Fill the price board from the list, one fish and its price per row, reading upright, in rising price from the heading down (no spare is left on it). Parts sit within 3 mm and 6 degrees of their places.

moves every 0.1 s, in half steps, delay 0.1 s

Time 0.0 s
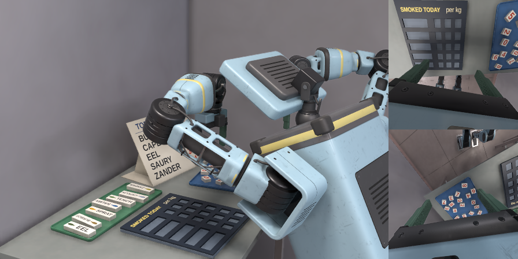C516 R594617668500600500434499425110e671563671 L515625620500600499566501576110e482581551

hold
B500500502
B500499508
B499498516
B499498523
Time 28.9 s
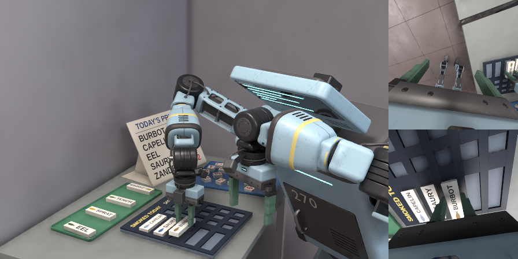C516 R495674586500600500588500452033e496583653 L534625503501600500443501582110e593581454

R498516498500502500500
R500516500
R500514500
R500510500
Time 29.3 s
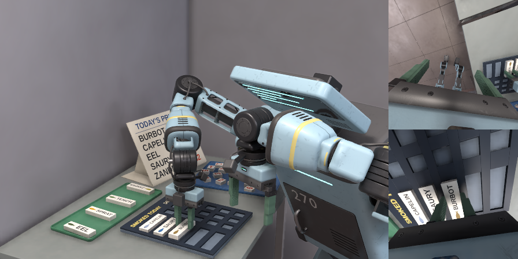C516 R494677585500600500587500451033e495583652 L534625503501600500443501582110e593581454

R500508500
R500506500
hold
hold
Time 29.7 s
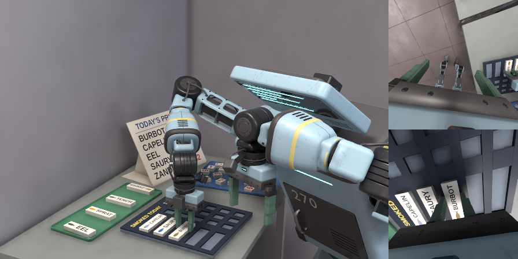C516 R494678585500600500587500451033e495584651 L534625503501600500443501582110e593581454

R500502500500500500510
R500502500500500500507
hold
hold
hold
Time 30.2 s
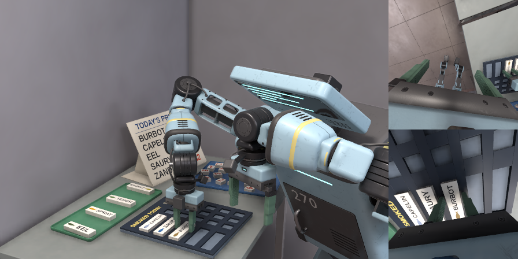C516 R494679585500600500587500451040e495584651 L534625503501600500443501582110e593581454

hold
R500484500
R498468502500498500506
R492460517500492500500
R482460536500482500500
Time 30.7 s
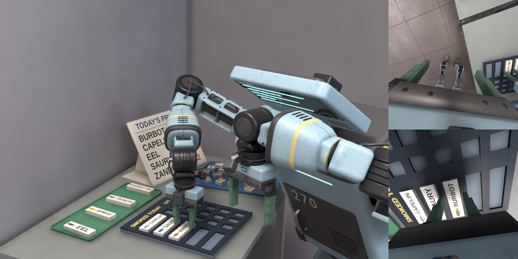C516 R494674586500600500588500452046e496583653 L534625503501600500443501582110e593581454

R469468561500468500500
R461480580502458500500
R460490582502458500500
R463496576502462500500
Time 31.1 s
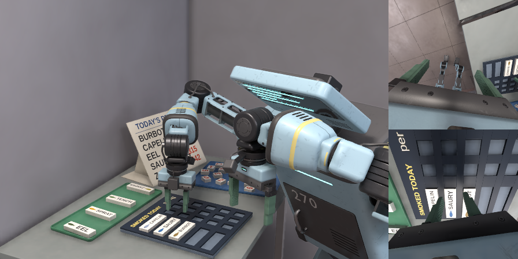C516 R486668602500600499598500479046e505595674 L534625503501600500443501582110e593581454

R465498573502462500500
R466500569502462500500e531656546
R466500569502462500500e531652526
R465502573502462500500e533614512
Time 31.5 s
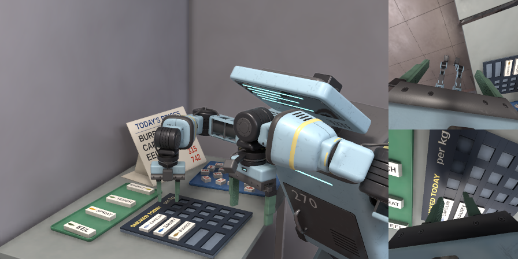C516 R479668616500600499600500508046e513626684 L534625503501600500443501582110e593581454

R461502580502460500500e535562514
R453502597502450500500e538526520
R445502612502440500500e539506525
R440502618502438502500e532498520
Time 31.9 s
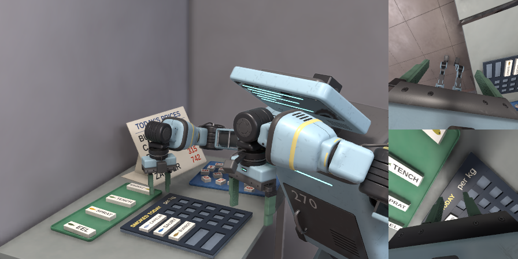C516 R469668637501600499590500544046e521635688 L534625503501600500443501582110e593581454

R440508614502440502500e523502513
R448514605502444502500e515504508
R453518591504452502500
R461518572504462502500
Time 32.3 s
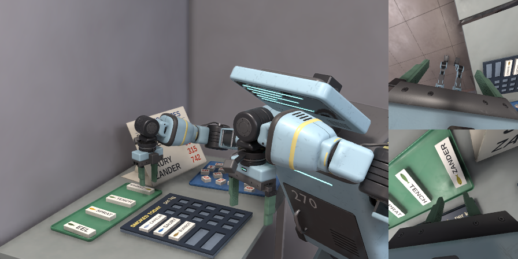C516 R459671657501600499567500574046e525636690 L534625503501600500443501582110e593581454

R472516553502472502500
R482512534502484502500
R490508517502492500500
R495504505502496500500
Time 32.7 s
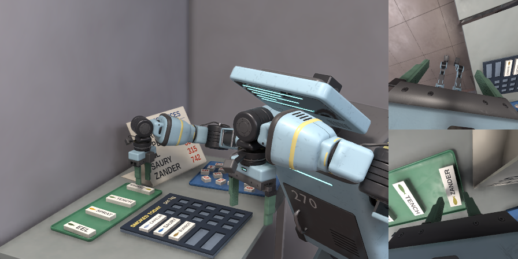C516 R454674667500600500552500585046e525635690 L534625503501600500443501582110e593581454

hold
hold
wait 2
R502506498
R502514496500502500500
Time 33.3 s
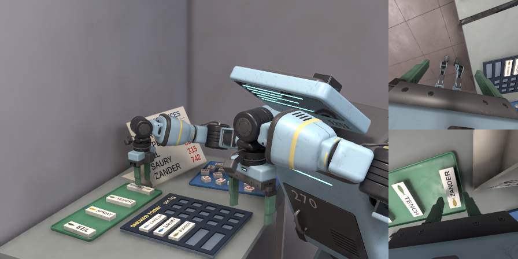C516 R454674667500600500552500585046e525635691 L534625503501600500443501582110e593581454

R503520494
R502522496
R502522498
R500518498
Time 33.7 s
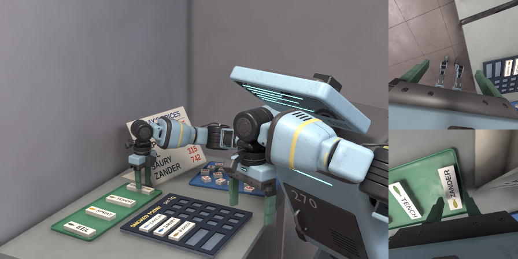C516 R454679667500600500553500585046e526637691 L534625503501600500443501582110e593581454

R500512500
R500508500
hold
hold
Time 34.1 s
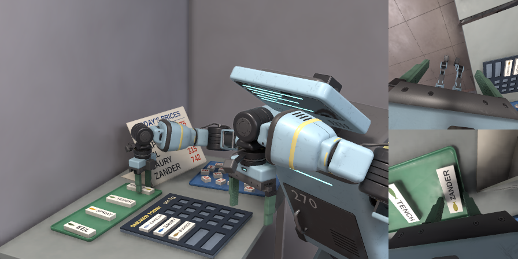C516 R454681666500600500553500585046e526637691 L534625503501600500443501582110e593581454

R500500500500500500481
hold
hold
hold
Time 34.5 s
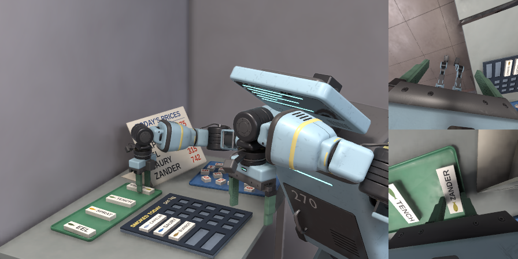C516 R454681666500600500553500585033e526637691 L534625503501600500443501582110e593581454

hold
hold
R500480500
R502462498500502500500
R508452483500508500500
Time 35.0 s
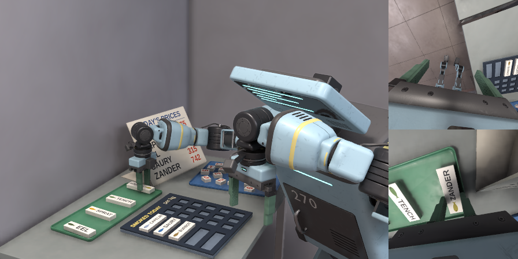C516 R454677666500600500553500585033e525636691 L534625503501600500443501582110e593581454

R518454466500516500500
R531464441500526500500
R542478418500538500500e496484502
R550488399500546500500e492474501
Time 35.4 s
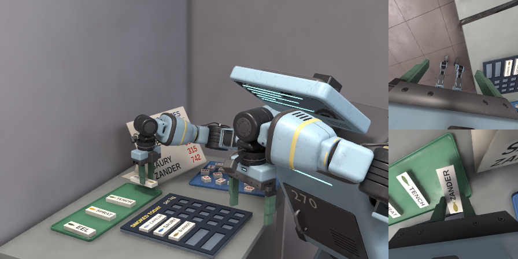C516 R460669654499600501569500573033e525635691 L534625503501600500443501582110e593581454

R554496385498550498500e479472493
R554500381498554500500e467468486
R554500381498554500500e462456483
R554500379498554500500
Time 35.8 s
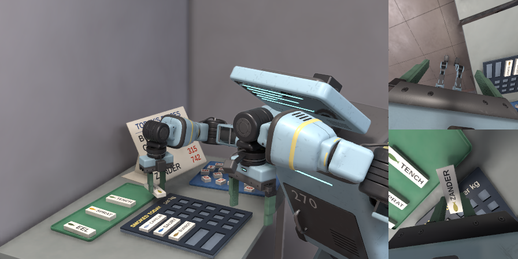C516 R472668629499600501591500541033e518627688 L534625503501600500443501582110e593581454

R554502379498554500500
R556502380498554498500
R558502382498554498500e432406430
R560506382498554500500e433410414
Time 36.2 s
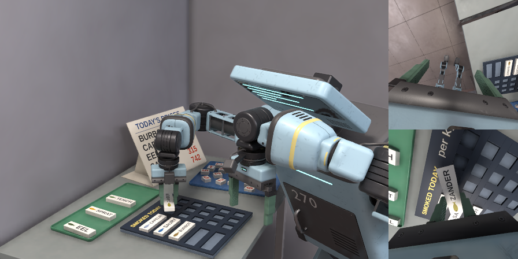C516 R484668604499600501600501501033e504607676 L534625503501600500443501582110e593581454

R562510384496554500500
R561512394496550500500
R559516408498544500500
R549518427498534500500
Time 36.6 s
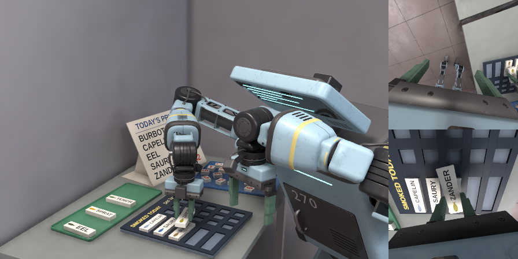C516 R497671581499600501594501465033e493591653 L534625503501600500443501582110e593581454

R536518446498526498500
R524514465498518498500
R512508479498510500500
R505504491
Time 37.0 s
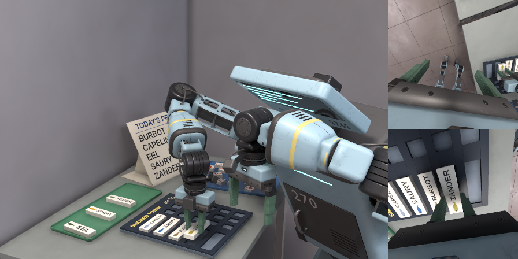C516 R503674573500600500587500452033e490587641 L534625503501600500443501582110e593581454

R502502498
hold
hold
hold
R498508502
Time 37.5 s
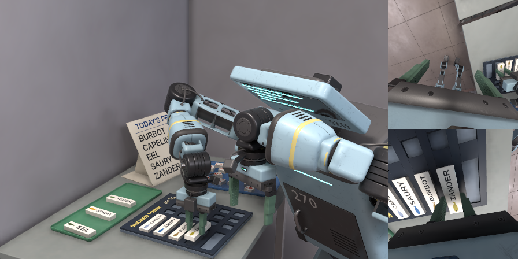C516 R503674572500600500587500452033e489587641 L534625503501600500443501582110e593581454

R498516504e496512500
R500516502e494516499
R500514500e496508498
R500512500e498502496
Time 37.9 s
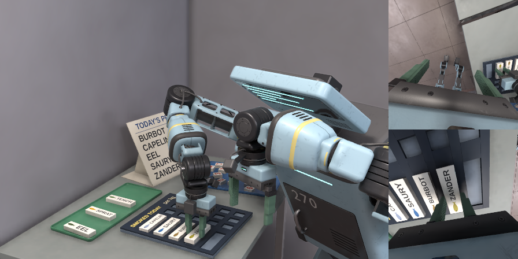C516 R503677573500600500587500451033e489590641 L534625503501600500443501582110e593581454

R500510500e498502496
Re498504498
hold
hold
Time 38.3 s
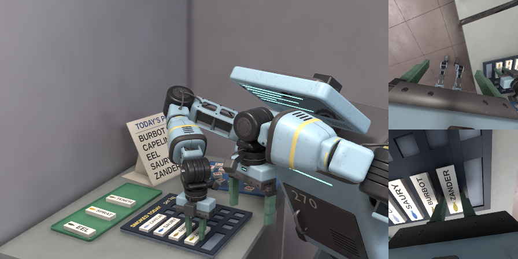C516 R503678573500600500587500451033e488590640 L534625503501600500443501582110e593581454

hold
R500500500500500500510
R500500500500500500507
hold
hold
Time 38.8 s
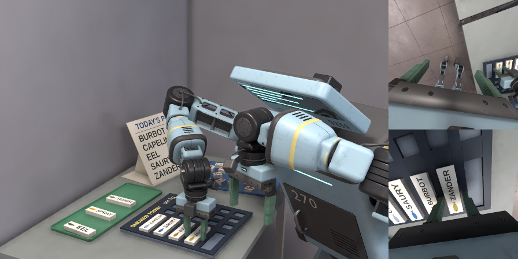C516 R503678573500600500587500451040e488590640 L534625503501600500443501582110e593581454

hold
hold
R500486502
R498472502500502500506
R481464504500510500500
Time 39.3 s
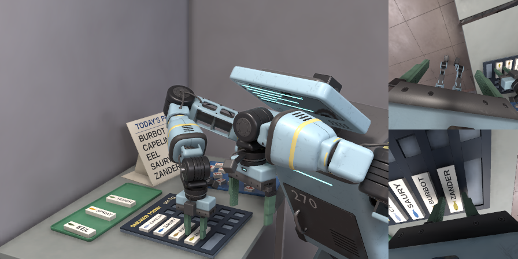C516 R502675573500600500587500451046e489589642 L534625503501600500443501582110e593581454

R461464506500520500500
R432472510500534500500
R407482517500548500500
R389490521500558500500
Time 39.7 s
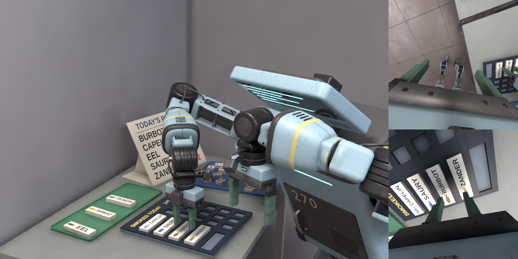C516 R489669575500600500572500431046e491588648 L534625503501600500443501582110e593581454

R377494522500564500500
R370498523500566500500e494512497
R370500523500566500500e489514487
R371500521500566502500e485514474
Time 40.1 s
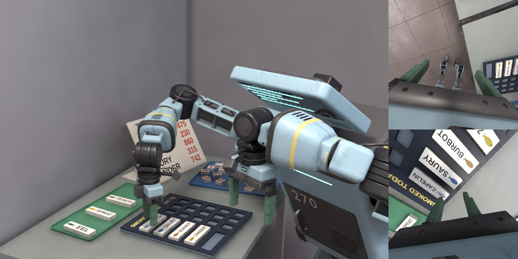C516 R465669580501600500537499407046e491590649 L534625503501600500443501582110e593581454

R371500521502566502500
R373502520500566502500
R377508520500564502500
R387514517500558502500
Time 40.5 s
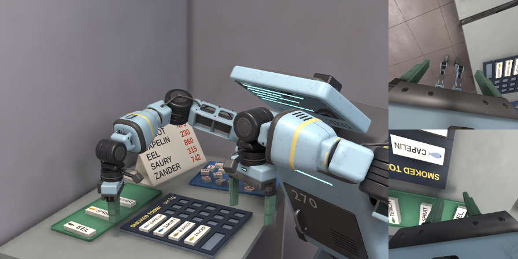C516 R433669586501600500482500402046e486594638 L534625503501600500443501582110e593581454

R400518515500552500500
R416520510500542500500
R433520508500534502500
R453518505500524502500
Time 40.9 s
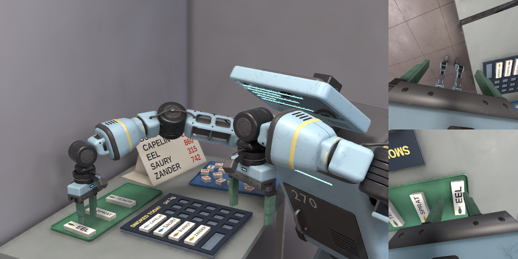C516 R415673590501600500450500413046e482603623 L534625503501600500443501582110e593581454

R473514503500512502500
R488508499500506502500
hold
hold
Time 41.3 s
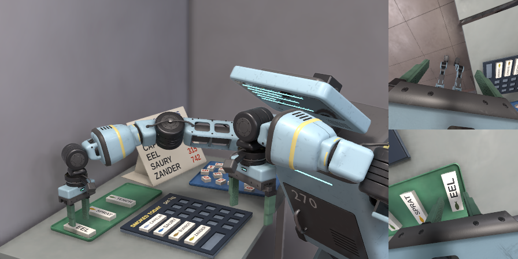C516 R411675590500600499444500417046e481607618 L534625503501600500443501582110e593581454

hold
hold
R500512500502498500500
R498522498
R498524498500498500500
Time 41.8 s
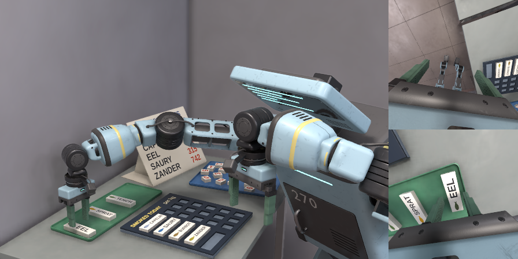C516 R411676590500600500445500417046e481608618 L534625503501600500443501582110e593581454

R500520498
R502514500
R500508500
hold
